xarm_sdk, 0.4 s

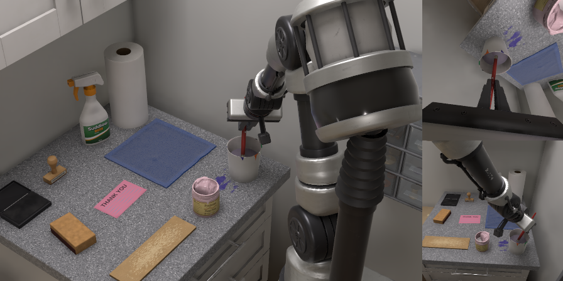R 435 -346 1049, 47 -43 -78, 75 65 9, 9. Camera -378 891 2149, 47 -63 -61, -81 -59 -1
arm.set_servo_cartesian([434.7, -346.1, 1049.3, 173.3, 38.6, 126.9])
arm.set_gripper_position(61)

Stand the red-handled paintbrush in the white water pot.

arm.set_servo_cartesian([434.7, -345.4, 1039.2, 173.2, 38.6, 127.0])
arm.set_gripper_position(267)
